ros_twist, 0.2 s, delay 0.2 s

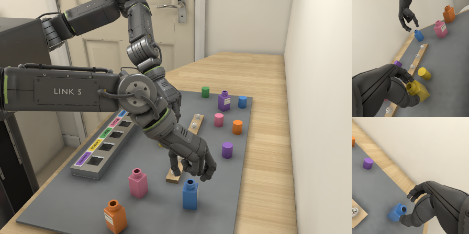R 676 -209 97, 0 0 -100, 100 9 0, 40, tips 12 13 105, 20 66 105, 5 66 105, -8 34 56, -18 33 50. L 545 38 59, 0 0 -100, -87 50 0, 29, tips 12 -19 105, 20 -61 105, 5 -61 105, -9 -34 56, -18 -33 51. Base. Camera 786 -661 499, -25 83 -51, 96 27 -3

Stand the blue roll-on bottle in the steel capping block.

right_twist: {linear: {x: 0.000, y: 0.000, z: 0.000}, angular: {x: 0.00, y: 0.00, z: 0.00}}
right_gripper: {position: 0.040}
right_thumb: {thumb_x: 0.000, thumb_y: 0.000, thumb_z: 0.000}
right_index: {index_x: 0.000, index_y: 0.000, index_z: 0.000}
right_middle: {middle_x: 0.000, middle_y: 0.000, middle_z: 0.000}
right_ring: {ring_x: 0.000, ring_y: 0.000, ring_z: 0.000}
right_little: {little_x: 0.000, little_y: 0.000, little_z: 0.000}
left_twist: {linear: {x: 0.001, y: 0.000, z: 0.002}, angular: {x: 0.00, y: 0.00, z: 0.04}}
left_gripper: {position: 0.011}
left_thumb: {thumb_x: 0.007, thumb_y: -0.058, thumb_z: -0.017}
left_index: {index_x: -0.002, index_y: 0.014, index_z: -0.006}
left_middle: {middle_x: 0.000, middle_y: 0.013, middle_z: -0.011}
left_ring: {ring_x: 0.000, ring_y: 0.000, ring_z: -0.010}
left_little: {little_x: 0.003, little_y: 0.000, little_z: -0.005}
cmd_vel: {linear: {x: 0.000, y: 0.000}, angular: {z: 0.00}}
